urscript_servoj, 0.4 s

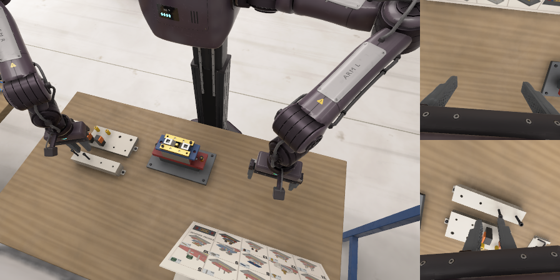R joints 102 45 -126 96 -62 5 -67, 486 -261 137, -1 0 -100, 45 -89 0, 25. L joints 111 69 -128 108 -70 1 -53, 423 361 172, 0 0 -100, 1 -100 0, 110. Torso joints 871. Base. Camera 709 287 857, -46 -18 -87, -31 95 -3
servoj([1.7788, 0.7907, -2.2055, 1.6813, -1.0739, 0.0949, -1.1670]) # right
rq_move(198) # right
servoj([1.9397, 1.2072, -2.2394, 1.8799, -1.2236, 0.0253, -0.9308]) # left
rq_move(0) # left
set_torso([0.871])
set_base([0.000, 0.000, 0.0000])

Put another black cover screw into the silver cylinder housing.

servoj([1.6816, 0.8117, -2.1613, 1.5929, -1.0620, 0.0586, -1.3180]) # right
servoj([1.9344, 1.2062, -2.2418, 1.8784, -1.2166, 0.0221, -0.9314]) # left
set_torso([0.873])
